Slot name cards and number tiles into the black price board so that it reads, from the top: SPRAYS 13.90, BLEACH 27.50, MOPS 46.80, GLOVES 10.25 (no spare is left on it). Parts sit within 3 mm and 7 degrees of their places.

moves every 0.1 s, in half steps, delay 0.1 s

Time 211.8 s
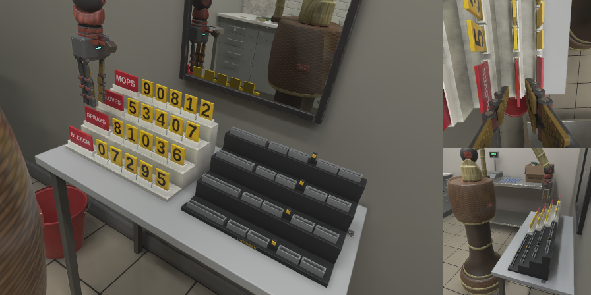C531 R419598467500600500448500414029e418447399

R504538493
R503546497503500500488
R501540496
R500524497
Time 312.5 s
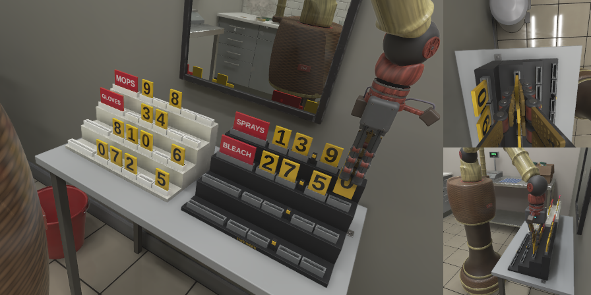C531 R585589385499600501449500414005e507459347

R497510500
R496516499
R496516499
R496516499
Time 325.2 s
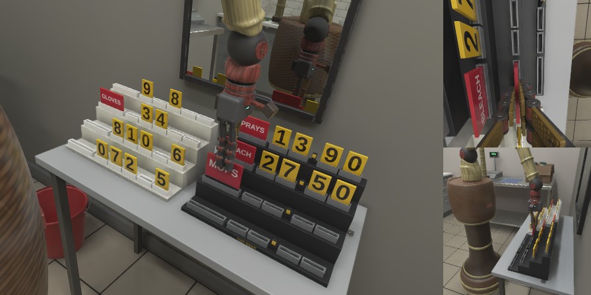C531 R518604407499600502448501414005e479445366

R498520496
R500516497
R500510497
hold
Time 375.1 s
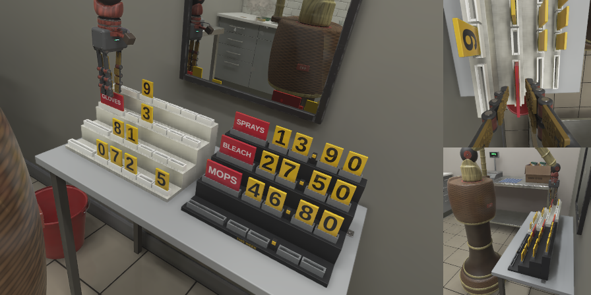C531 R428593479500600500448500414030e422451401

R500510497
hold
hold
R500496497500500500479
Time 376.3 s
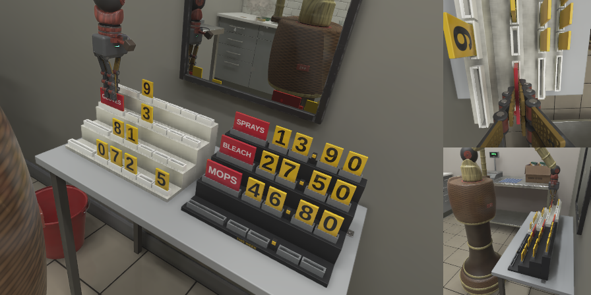C531 R428597479500600500448500414005e423454402

R500458497
R503442494
R512426484
R524418471
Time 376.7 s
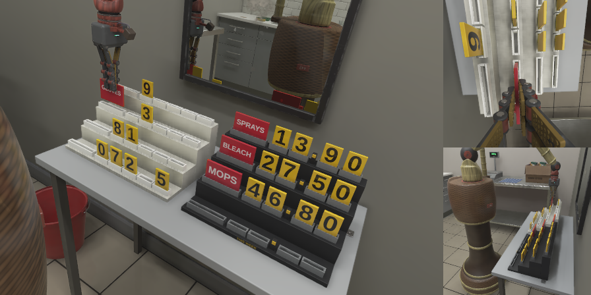C531 R429588479500600501448501414005e422449400

R539426454
R555444439
R569468427
R574486421
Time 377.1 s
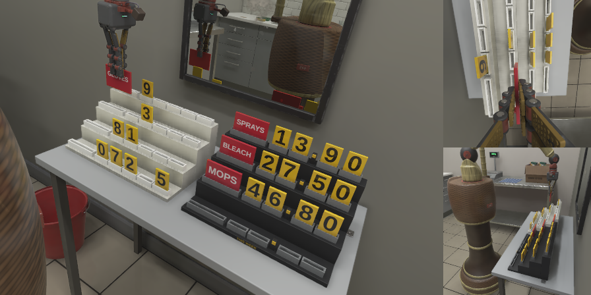C531 R439574468499600501448501414005e426435391

R574500421
R574510421
R574518421
R571522422500500500500
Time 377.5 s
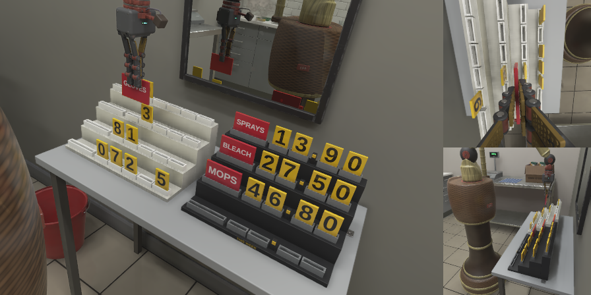C531 R455576451499600501448500414005e435428382

R571524422
R571526422
R573528423
R571530424
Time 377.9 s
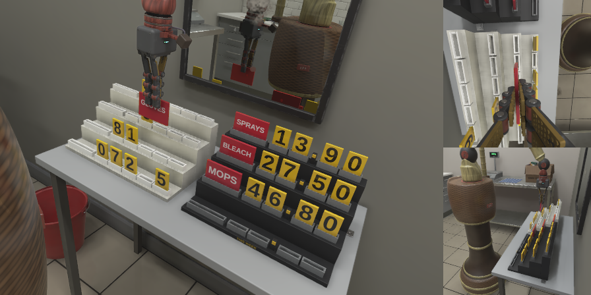C531 R471582435498600501448500414005e445428376

R571530424
R571530424
R570534423
R569536425
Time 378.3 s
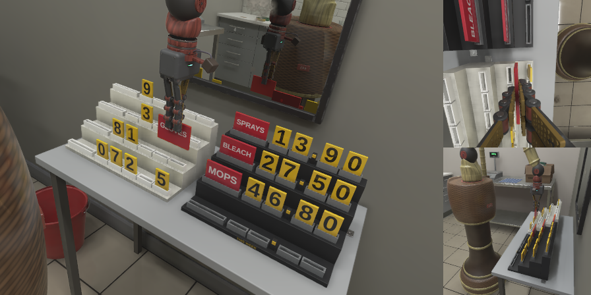C531 R484588421498600501448500414005e456430371

R569540427
R567544429
R563548433
R557552441
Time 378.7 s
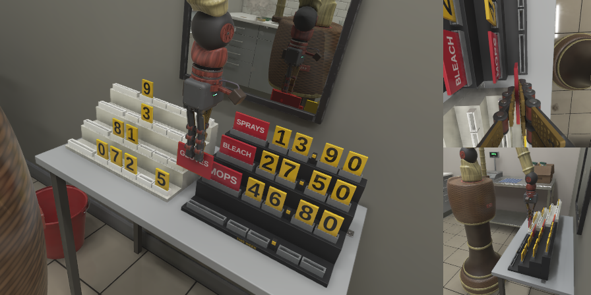C531 R499598405498600501449500414005e468436366

R543552453
R530548467
R516536482
R507524493
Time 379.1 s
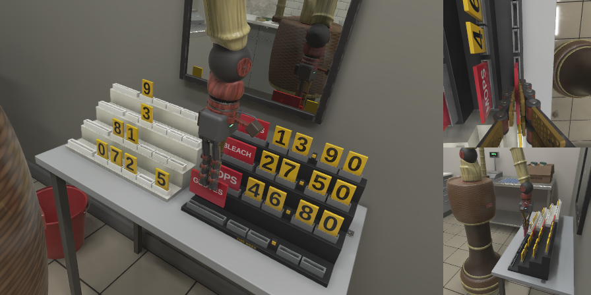C531 R510611394498600501448500414005e478445363

R501510496
hold
R499496499
hold
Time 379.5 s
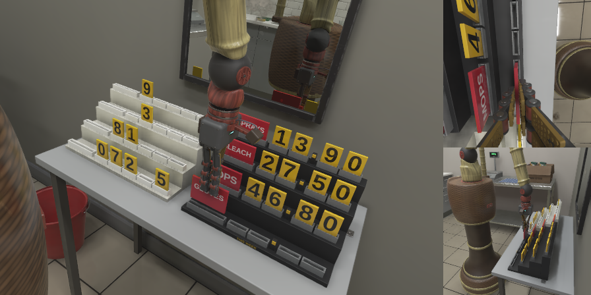C531 R510613393499600501448500414005e479448363

hold
hold
R500506497
R500514497
R500516497
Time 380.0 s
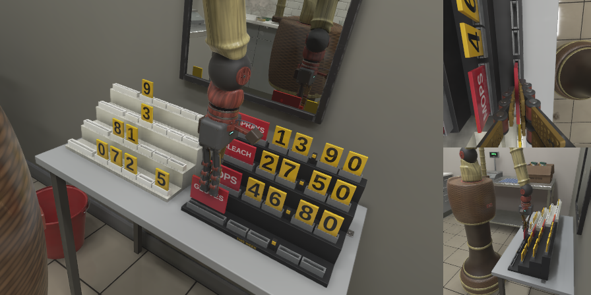C531 R510613394499600501448500414005e480448364

R501516499
R500518497
R500518497
R500514497501500499500
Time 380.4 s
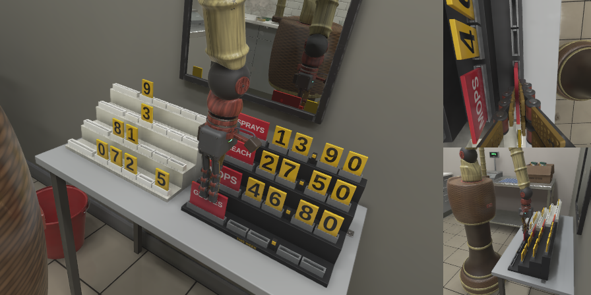C531 R510619394499600501448500414005e481452365

R500510497
hold
hold
hold
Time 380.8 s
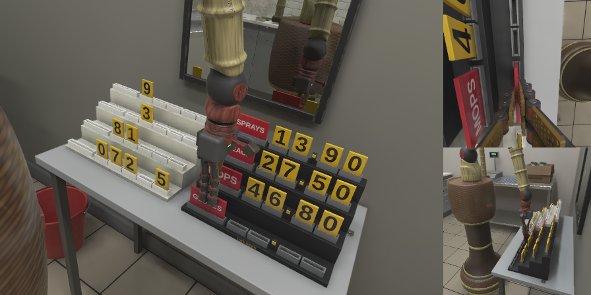C531 R510621394499600501448500414005e482454365

hold
hold
hold
R500496497
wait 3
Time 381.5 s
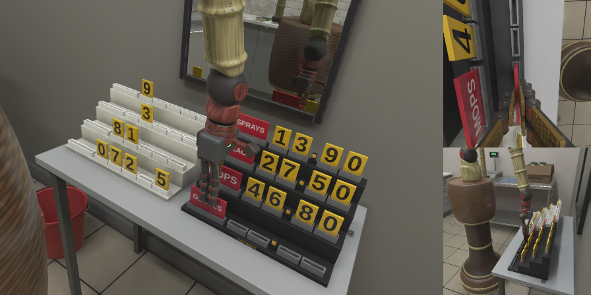C531 R510621393499600501448500414005e482454365

R500496497500500500510
R500498497500500500508
hold
hold
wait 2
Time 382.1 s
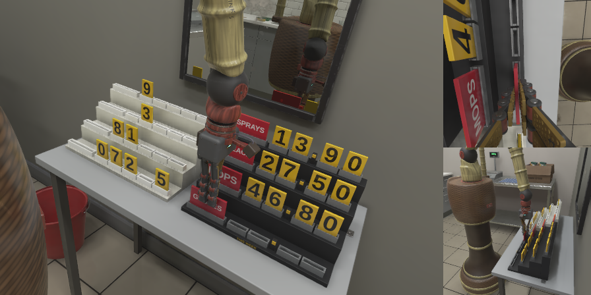C531 R510621393499600501448500414010e482454365

R500496497500500500517
R499490499
R499480499
R494460503
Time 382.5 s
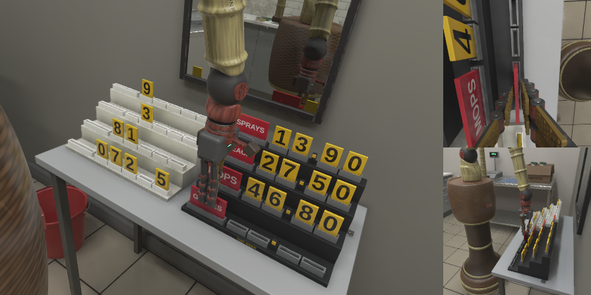C531 R510621393499600501448500414014e481454365

R488440508
R473428521
R456426536
R443434551
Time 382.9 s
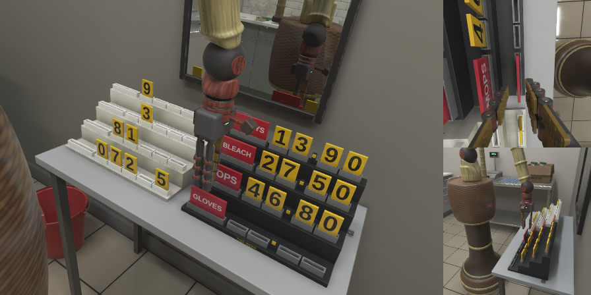C531 R506608397499600501448501414030e476444364

R435446560
R429458563
R427466563
R425472564
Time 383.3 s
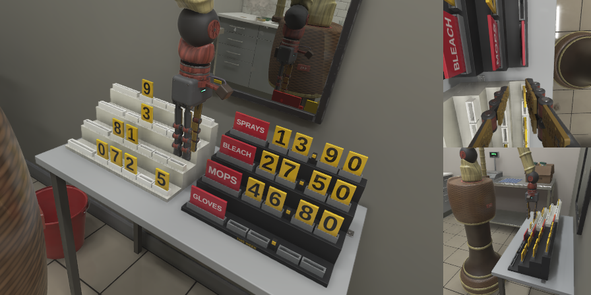C531 R492597410500600501448500414030e464435369

R425476564
R425478564
R424480566
R424484566
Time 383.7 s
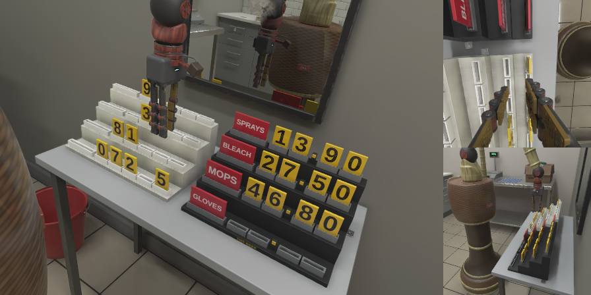C531 R477593423500600500448500414030e452433375

R424490566
R428496564
R432506560
R446518548
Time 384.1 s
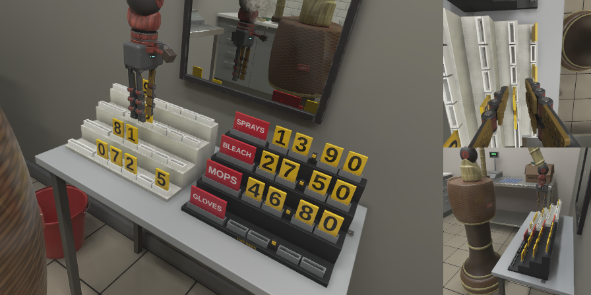C531 R459591440500600500448500414030e442434382

R462526533
R480526517
R492520503
R499510499
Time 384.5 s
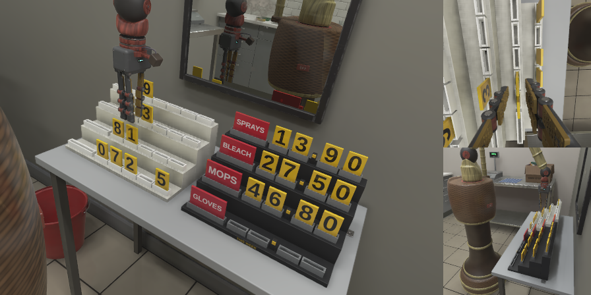C531 R452597447500600500448500414030e437440388

R500502497
hold
hold
R500498497
R500506497
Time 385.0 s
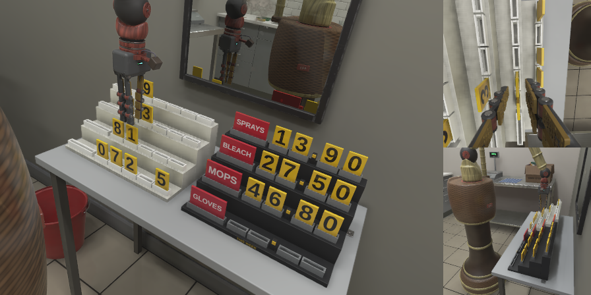C531 R452598447499600501448500414030e437441389

R500518497
R500532497
R500540497500500500488
R501536496
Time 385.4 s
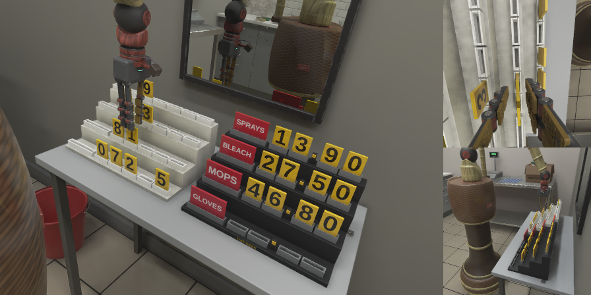C531 R452604447499600500448500414030e438445391

R501522499
R498508496
hold
hold
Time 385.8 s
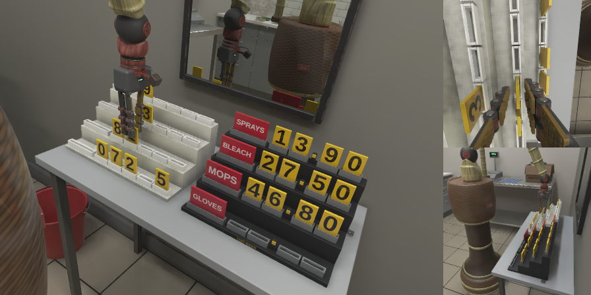C531 R452609447499600500448500414026e438450393

R501496496500500500480
hold
hold
hold
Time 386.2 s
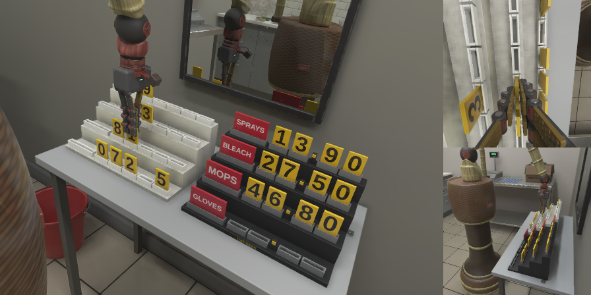C531 R452609447499600500448500414005e438450393

hold
hold
R500494497
R500486497
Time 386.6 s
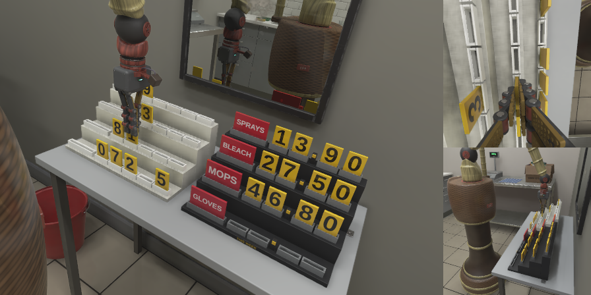C531 R452609447499600500448500414005e438450393

R500474497
R504458496
R511448488
R531446472
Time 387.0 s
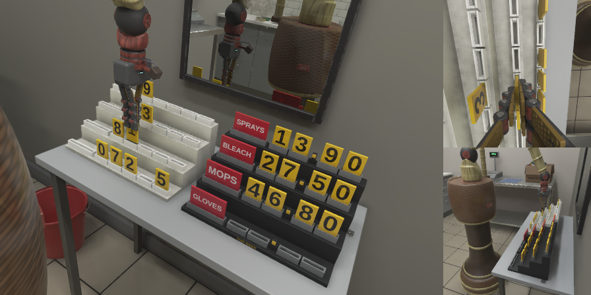C531 R453603446499600501448500414005e438446391

R552448455
R568458443
R575468436
R577478433
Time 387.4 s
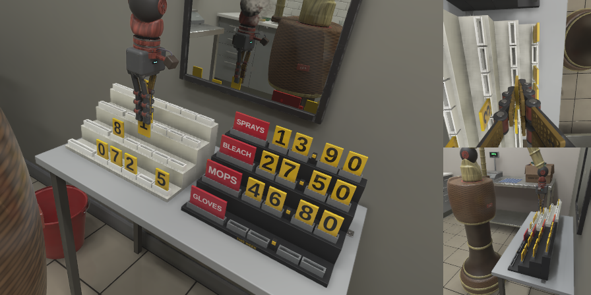C531 R464593436499600501448500414005e443436383

R579480434
R577486433
R577488433
R579492431
